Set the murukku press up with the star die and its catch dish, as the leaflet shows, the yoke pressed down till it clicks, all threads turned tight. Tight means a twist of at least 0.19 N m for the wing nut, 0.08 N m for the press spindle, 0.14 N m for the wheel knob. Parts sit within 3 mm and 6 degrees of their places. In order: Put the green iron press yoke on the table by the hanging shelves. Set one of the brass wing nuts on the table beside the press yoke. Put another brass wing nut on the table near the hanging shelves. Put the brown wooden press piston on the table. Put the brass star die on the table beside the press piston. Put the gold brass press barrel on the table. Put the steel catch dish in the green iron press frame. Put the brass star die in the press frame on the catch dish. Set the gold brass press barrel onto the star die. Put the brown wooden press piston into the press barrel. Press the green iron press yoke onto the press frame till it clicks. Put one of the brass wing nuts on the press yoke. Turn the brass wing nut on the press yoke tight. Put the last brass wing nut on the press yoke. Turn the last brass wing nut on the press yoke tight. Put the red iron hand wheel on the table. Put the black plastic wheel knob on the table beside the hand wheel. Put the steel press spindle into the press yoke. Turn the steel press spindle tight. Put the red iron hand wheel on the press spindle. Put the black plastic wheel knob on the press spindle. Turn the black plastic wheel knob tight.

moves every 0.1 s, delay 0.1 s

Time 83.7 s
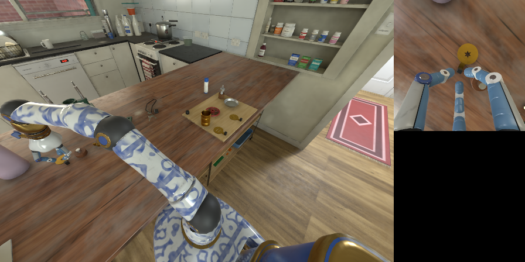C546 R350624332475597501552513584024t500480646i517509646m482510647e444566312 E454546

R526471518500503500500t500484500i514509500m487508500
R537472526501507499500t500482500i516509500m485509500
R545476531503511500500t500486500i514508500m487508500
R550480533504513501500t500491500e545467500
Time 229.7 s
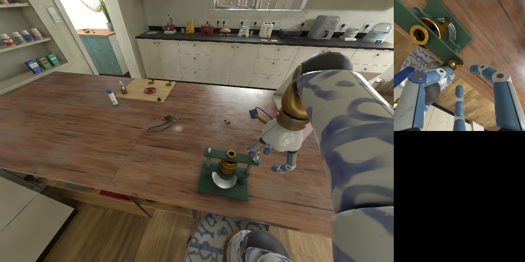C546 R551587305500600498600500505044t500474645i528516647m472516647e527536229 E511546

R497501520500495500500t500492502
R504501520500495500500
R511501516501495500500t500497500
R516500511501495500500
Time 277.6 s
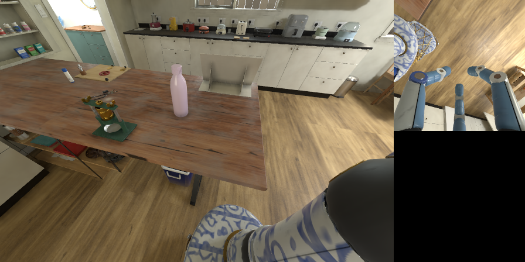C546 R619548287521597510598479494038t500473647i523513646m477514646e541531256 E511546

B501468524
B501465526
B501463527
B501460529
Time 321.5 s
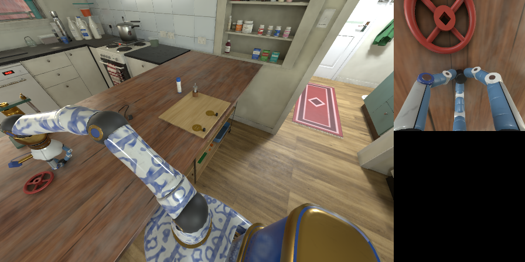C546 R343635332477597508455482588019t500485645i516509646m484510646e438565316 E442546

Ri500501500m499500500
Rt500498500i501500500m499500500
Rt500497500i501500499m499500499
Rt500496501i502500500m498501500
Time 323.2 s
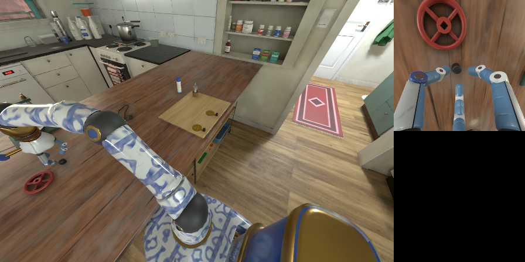C546 R343624332477597508455482588039t500473647i523513646m476514647e438563314 E442546

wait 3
R504486503501500501500t500495500i504503501m496502500e505496503
R508472507502499502500
R518468515504499504500i504502500
R528474523505499506500
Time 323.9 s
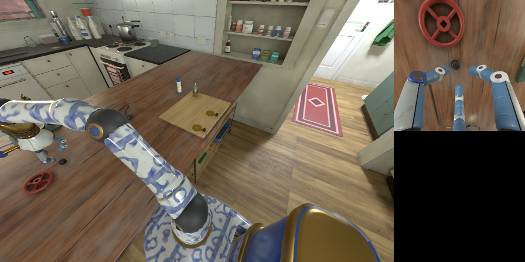C546 R345619334475596509455480587045t500469647i526515647m474515647e440561314 E442546

R540482532506498506500
R548489538507498504500
R552496539506498501500
R554500538505498497500
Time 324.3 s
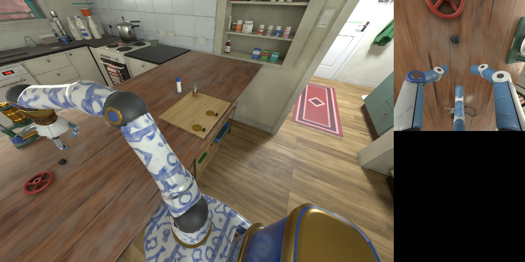C546 R362611348467593518455468583048t500468647i528516646m472516647e463546315 E442546

R555502538504498494500e532489501
R554502536503498492500e528492502
R552502534503498493500
R550501531503499495500
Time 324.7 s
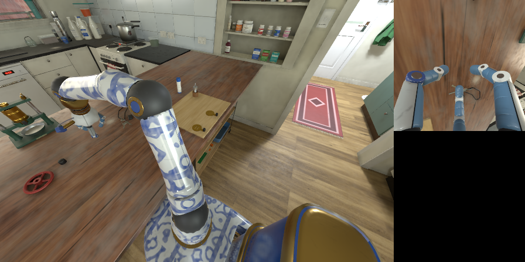C546 R383611362472594522451467580048t500468647i528516646m472516647e473543315 E442546

R541500527503500497500
R530499520
R516500511
hold
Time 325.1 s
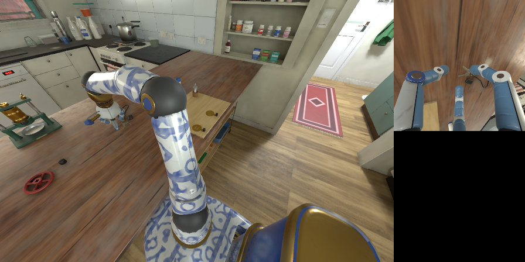C546 R400612373476594525448466579048t500468647i528516646m472516647e482540312 E442546

hold
hold
R500499500
B500495500
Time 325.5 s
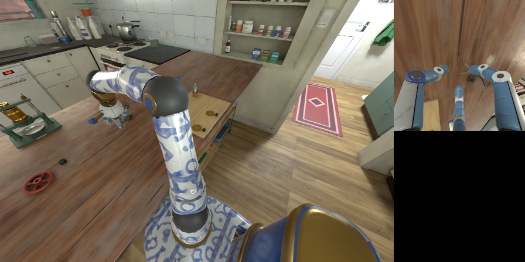C546 R402612374476594525448466579048t500468647i528516646m472516647e482540312 E442546

B500487500
B500477500
B500468500
B500460500
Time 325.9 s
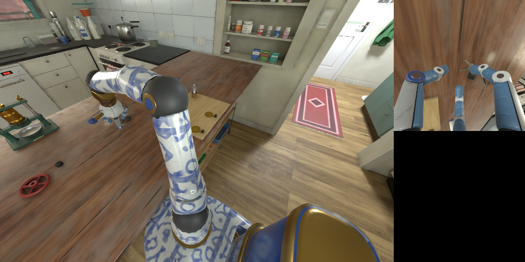C546 R402611374476594525448466579048t500468647i528516646m472516647e482540312 E442546

B500453500
B500448500
B500444501
B500442501
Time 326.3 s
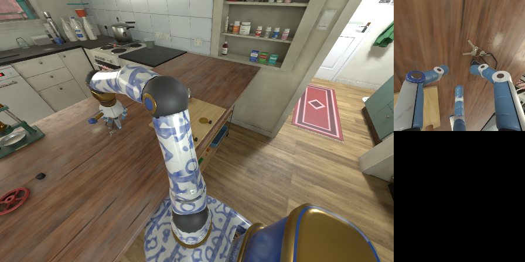C546 R402611374476594525448466579048t500468647i528516646m472516647e484540315 E442546

B500441500
B500443500
B500446500
R500500500 B500451500
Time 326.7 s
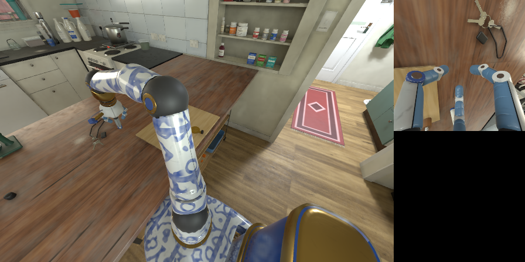C546 R402611374476594525448466579048t500468647i528516646m472516647e482540312 E442546

B500457500
B500464500
B500472500
B500482500
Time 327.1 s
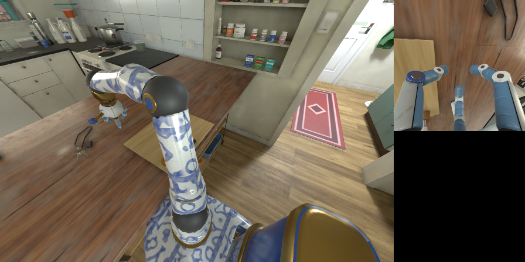C546 R402612374476594525448466579048t500468647i528516646m472516647e482540312 E442546

B500492500
hold
hold
hold
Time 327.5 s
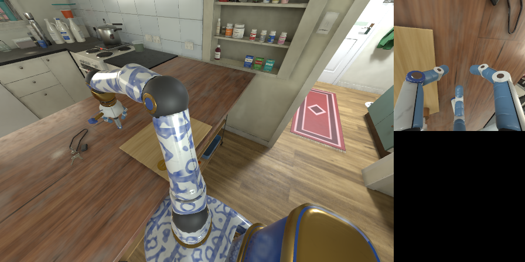C546 R402611374476594525448466579048t500468647i528516646m472516647e482540312 E442546

R513495511499500499500
R527489521499500498500
R540481532501501498500
R544474536503502497500
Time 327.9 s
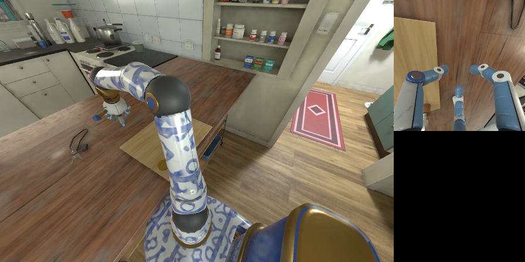C546 R407609378478594524448468579048t500468647i528516646m472516647e484540313 E442546

R547470538504502496500
R548469539505502496500
R549470538505502496500
R552474538502502496500e513506513
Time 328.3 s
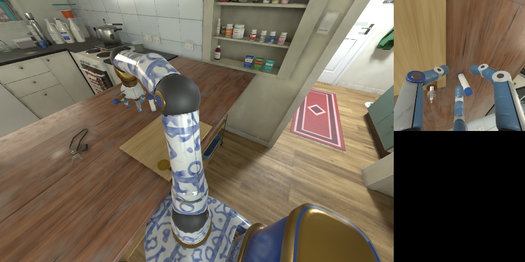C546 R426598394482594529448466579048t500468647i528516646m472516647e489539312 E442546

R553485537495502494500e510516531
R553498536487501492500
R546513532482501491500
R536526525481501492500
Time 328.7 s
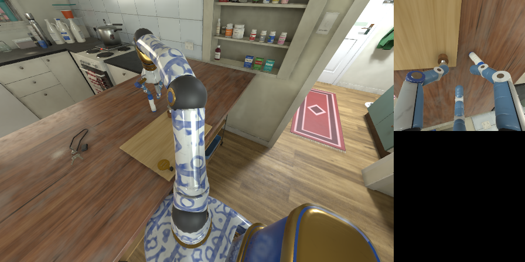C546 R449590409490597523448475581048t500468647i528516646m472516647e493545324 E442546

R522532514485501493500
R511531507490500495500
R504519502495500497500
hold
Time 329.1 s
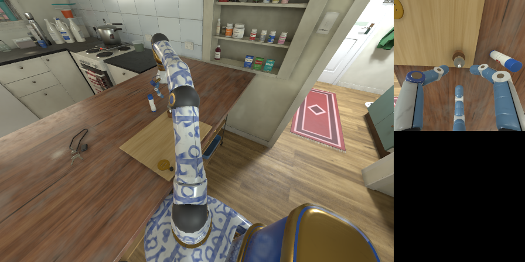C546 R460602415499600502447498585048t500468647i528516646m472516647e488560341 E442546

hold
R499500499
hold
hold
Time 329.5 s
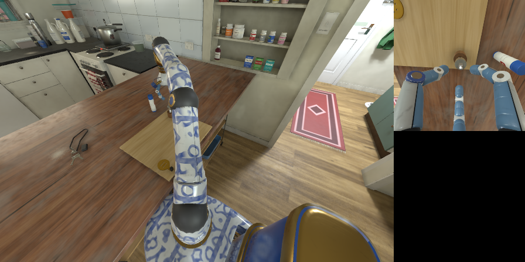C546 R460604416500600500447500585048t500468647i528516646m472516647e488561342 E442546

hold
R499509500
R498518500
R497522501
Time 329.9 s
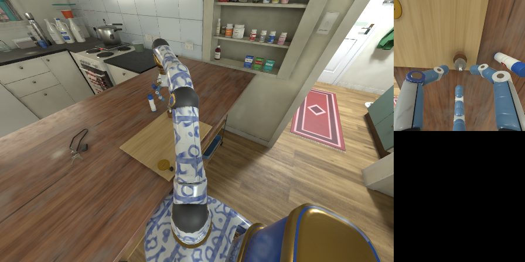C546 R460606416500600500447500585048t500468647i528516646m472516647e488561342 E442546

R498521501
R498519500
R499515500
R500513500
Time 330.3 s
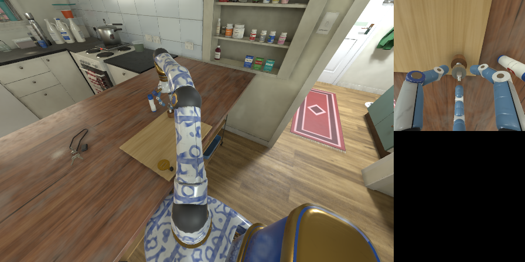C546 R459615416500600500447500585048t500468647i528516646m472516647e490560341 E442546

R501513500t500504500i498499500m503498500
R500508500t500506500i496498500m505497500
R500502500500501500500t500506500m505497500
Rt500506500i496498500m505497500
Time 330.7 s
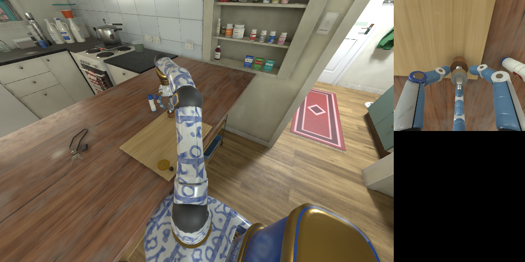C546 R459619416500600500447500585041t500472647i525515646m475514647e491560341 E442546

R500500500500499500500t500506500i496498500m505497500
R500500500500499500500t500506500i496498500m505497500
Rt500506499i496498500m505497499
Rt500501499i496498500m501499499
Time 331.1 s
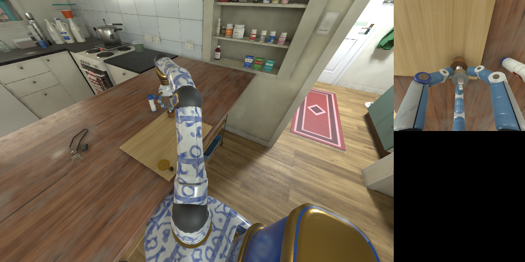C546 R459619416500600500447500585030t500479647i521512646m480512647e491560341 E442546

Rt500502499i499499500m503498499
Rt500510496i490494495m513492494
Rt500518492i481489489m522487488
hold
R500498500m520488489
R500491500i482490491
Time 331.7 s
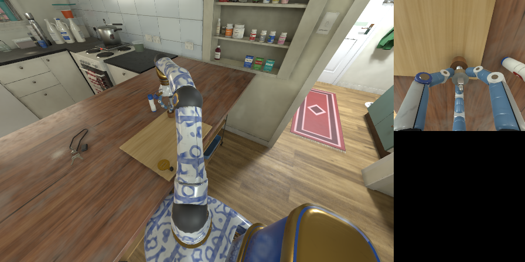C546 R459619416500600500447500585026t500480646i519511646m482511647e491560341 E442546

R500483500
R500479499
R500478500t500517492i481489490m521488488
R500477500t500519491i479488488m523486486
